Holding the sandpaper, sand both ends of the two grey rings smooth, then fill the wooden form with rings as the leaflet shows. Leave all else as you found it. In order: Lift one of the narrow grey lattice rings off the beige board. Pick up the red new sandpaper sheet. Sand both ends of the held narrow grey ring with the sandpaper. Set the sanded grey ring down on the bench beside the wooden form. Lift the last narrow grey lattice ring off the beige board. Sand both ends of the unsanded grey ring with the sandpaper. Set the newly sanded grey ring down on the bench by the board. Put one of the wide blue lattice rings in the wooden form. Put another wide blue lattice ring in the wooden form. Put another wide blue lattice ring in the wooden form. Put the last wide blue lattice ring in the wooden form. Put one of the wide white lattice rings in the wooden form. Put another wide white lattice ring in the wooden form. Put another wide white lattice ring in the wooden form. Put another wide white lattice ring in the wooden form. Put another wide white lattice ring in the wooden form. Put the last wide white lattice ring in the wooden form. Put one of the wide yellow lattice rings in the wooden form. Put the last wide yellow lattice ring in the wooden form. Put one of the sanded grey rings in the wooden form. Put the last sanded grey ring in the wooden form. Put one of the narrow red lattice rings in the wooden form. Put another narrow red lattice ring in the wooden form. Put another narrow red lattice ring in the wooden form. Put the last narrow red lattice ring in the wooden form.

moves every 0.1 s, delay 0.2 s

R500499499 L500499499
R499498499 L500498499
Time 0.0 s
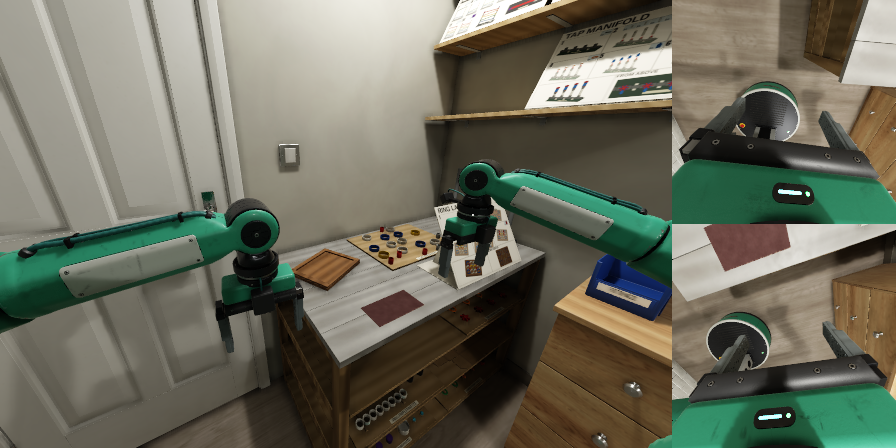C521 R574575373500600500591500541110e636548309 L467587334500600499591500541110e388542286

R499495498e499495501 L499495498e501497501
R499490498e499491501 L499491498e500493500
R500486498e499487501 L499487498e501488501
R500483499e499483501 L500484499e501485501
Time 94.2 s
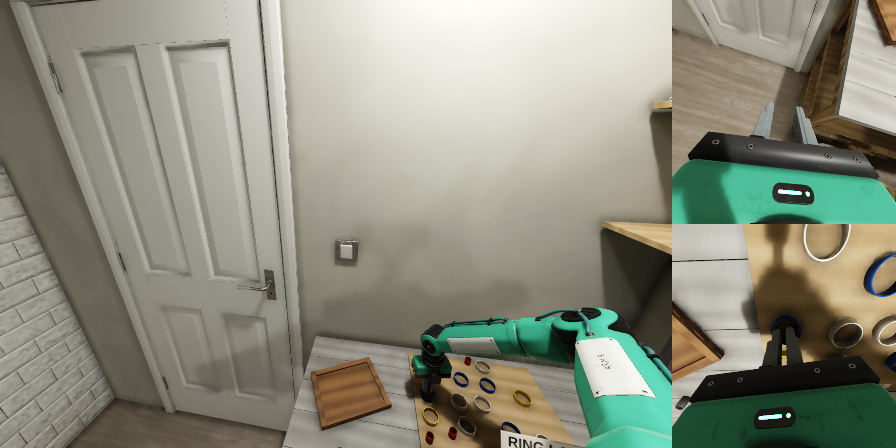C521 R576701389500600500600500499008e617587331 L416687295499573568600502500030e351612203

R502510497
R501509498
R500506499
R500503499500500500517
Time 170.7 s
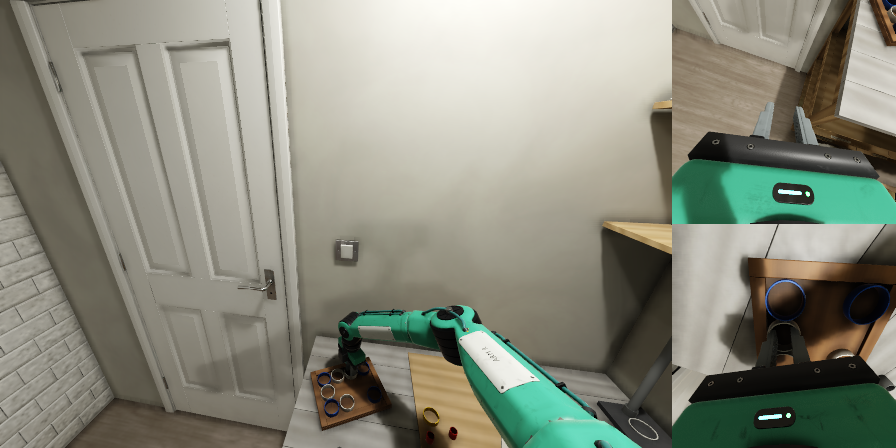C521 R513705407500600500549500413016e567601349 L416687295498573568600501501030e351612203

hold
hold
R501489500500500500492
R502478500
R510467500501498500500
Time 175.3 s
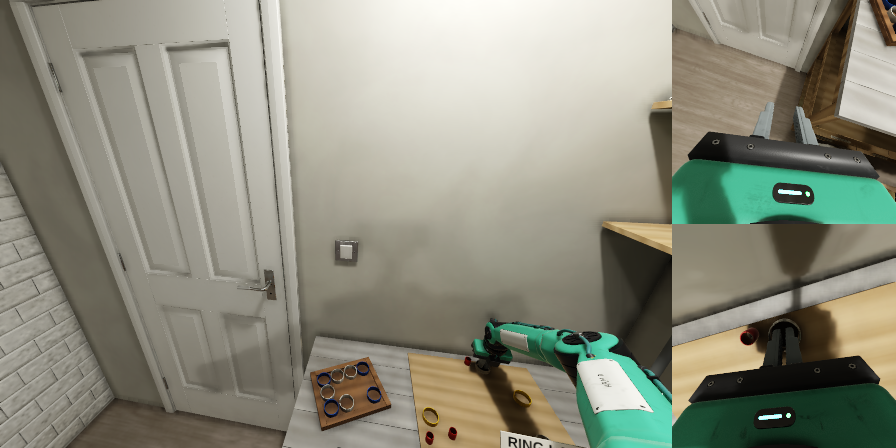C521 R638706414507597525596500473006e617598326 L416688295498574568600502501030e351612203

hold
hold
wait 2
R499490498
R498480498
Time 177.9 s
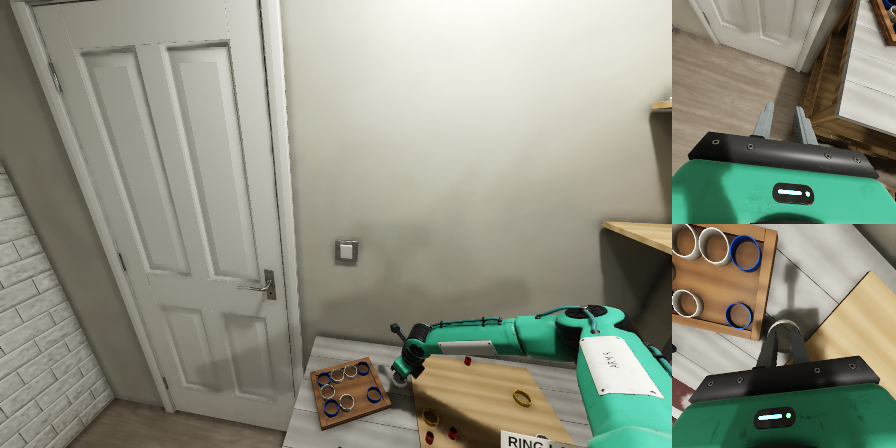C521 R546692391483597519574500568019e614585333 L416687295498573568600502501030e351612203

R450505485500484501500
R458512487500486500500
R474516492500492500500
R489516496500497500500
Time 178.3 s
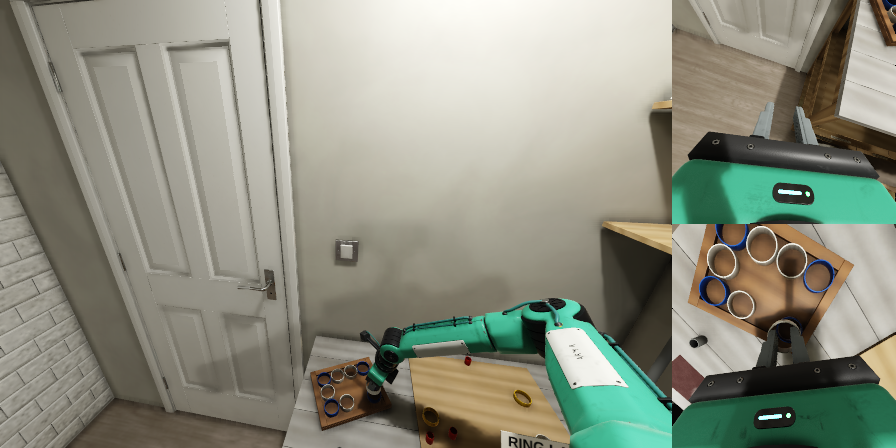C521 R522694384478597513553500585019e603589340 L416687295498573568600502501030e351612203

R498510499
R500503499
hold
hold
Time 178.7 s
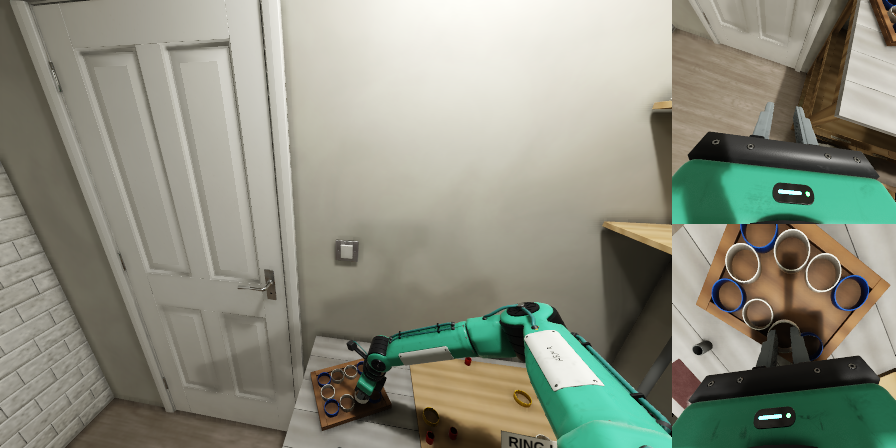C521 R519699383478597513551500586019e599592341 L416687295498573568600502501030e351612203

hold
hold
R501500499
R502500499
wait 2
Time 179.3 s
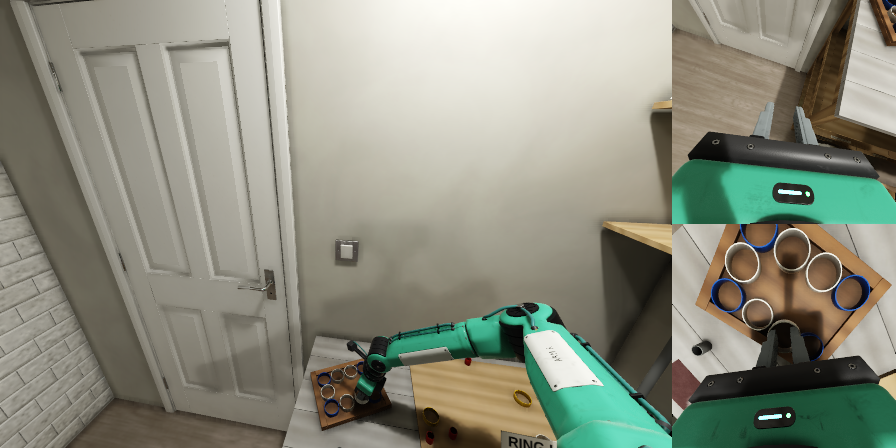C521 R520699383478597513551500586019e599592341 L416687295498573568600502501030e351612203

hold
R499499499
R496499499
R496501500
R498503500
R500504499
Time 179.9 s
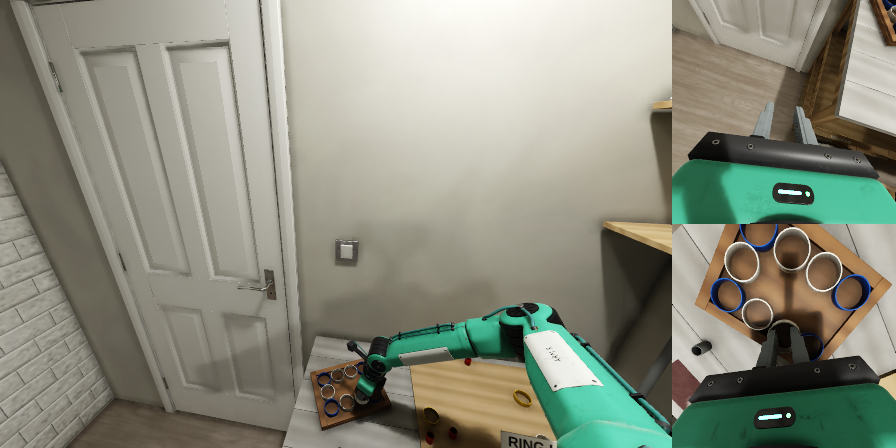C521 R519699383478597513551500586019e599593341 L416687295498573568600502501030e351612203

R500504499
R500504499
R500504499
R500504499
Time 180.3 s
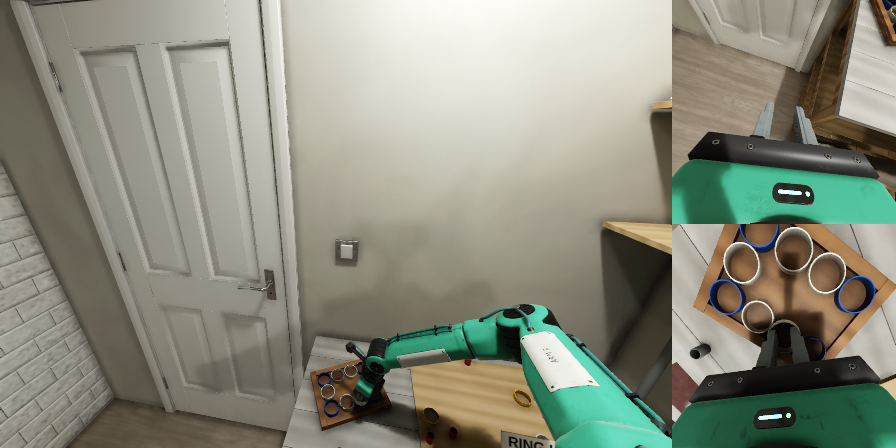C521 R518702384478597513551500586019e598594341 L416687295498573568600502501030e351612203

R500504499
R500503499
hold
hold
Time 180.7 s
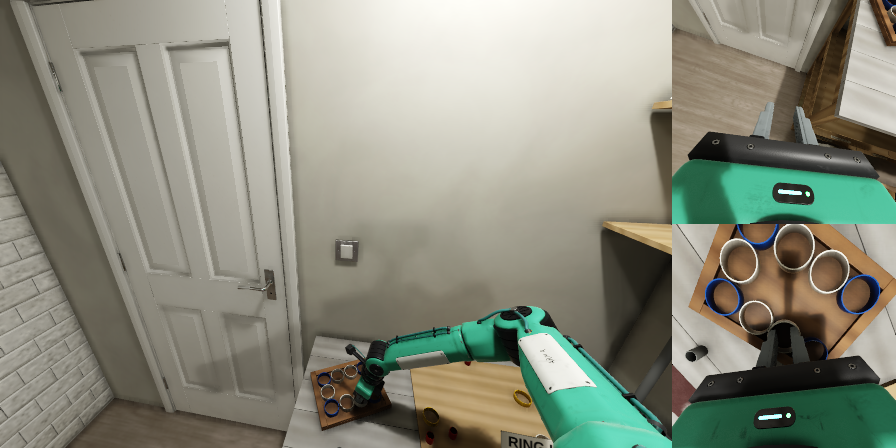C521 R519703384478597513551500586019e597595341 L416687295498573568600501501030e351612203

R500499499500500500496
hold
hold
hold
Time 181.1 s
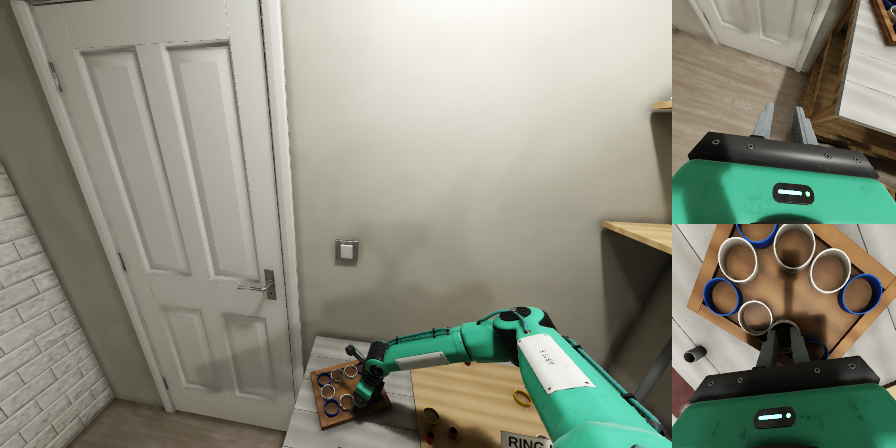C521 R518704384478597513551500586015e597595341 L416687295498573568600502501030e351612203

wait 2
R500490499500500500493
R502480499
R508469498e514481498
R518465495500501500500
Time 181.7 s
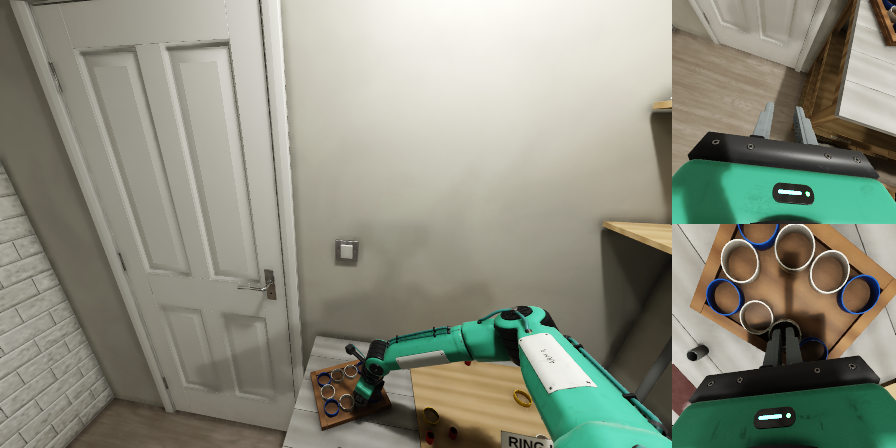C521 R519700383478597513551500586007e599593341 L416687295498573568600501501030e351612203

R534475491499502499500
R548490487498503497500
R555499486498503497500
R555501486498503498500
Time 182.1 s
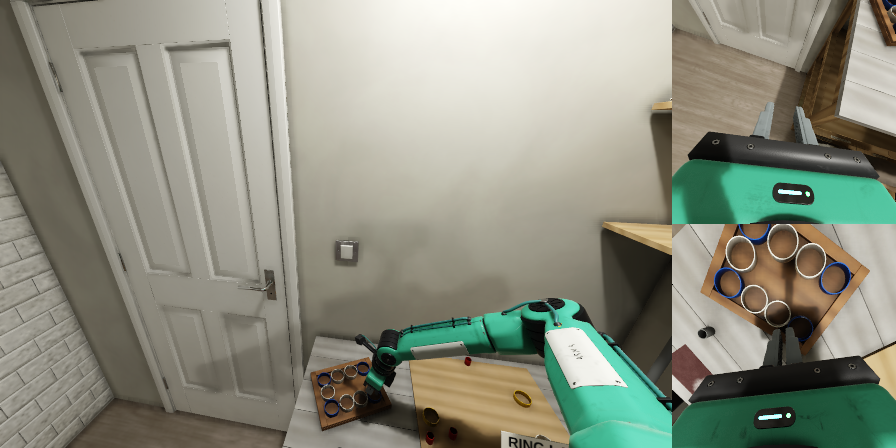C521 R534691380481597512554500584007e611586336 L416688295498573568600501501030e351612203

R556501486498503498500
R555500486498503497500e527488478
R555500486498503497500e525487478
R555500486498503497500
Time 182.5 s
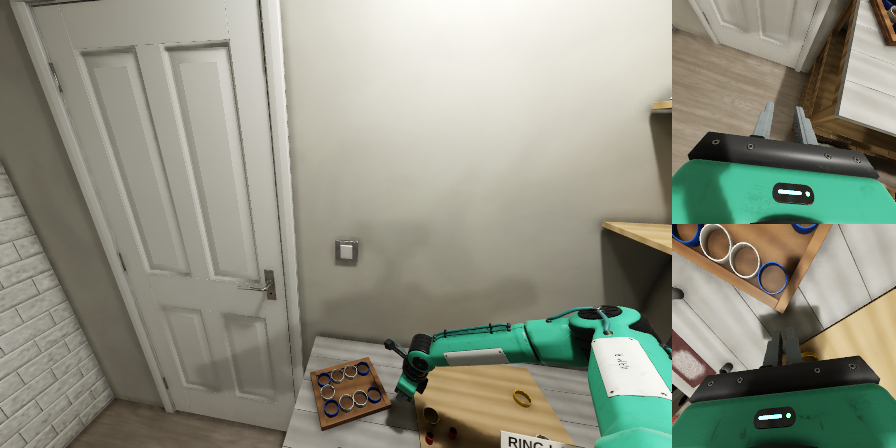C521 R557691374485598510557501582007e624581326 L416687295498573568600502501030e351612203

R555500485497503497500
R555500485497503497500
R554500486498504497500
R554500486498504497500
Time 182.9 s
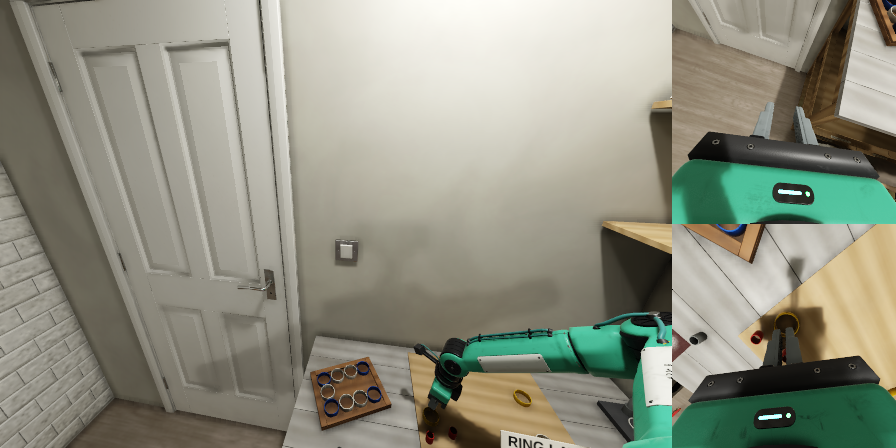C521 R580691369489599507561501579007e634577315 L416687296498573568600502501030e350612203

R555500486498503498500
R555500486498503498500
R554500486498503497500
R554500486498503497500
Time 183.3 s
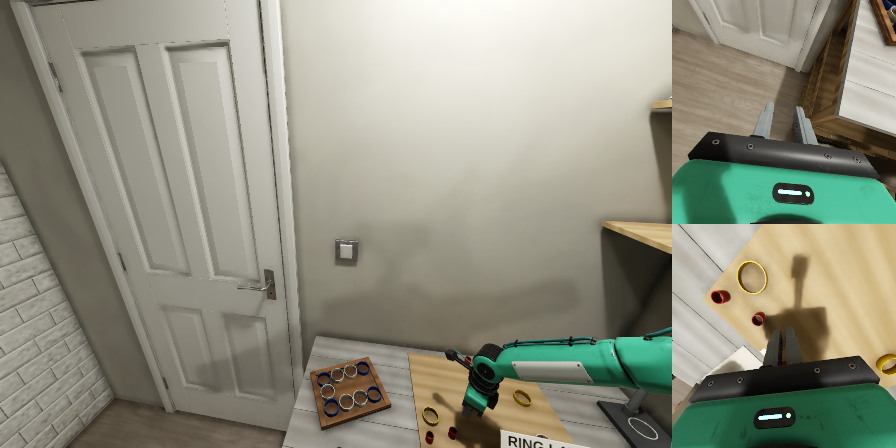C521 R601692364492600505564501577007e641573304 L416687296498573568600502501030e350612203

R554499486498503497500
R555499485498503497500
R555500485498503497500
R554500486498504497500
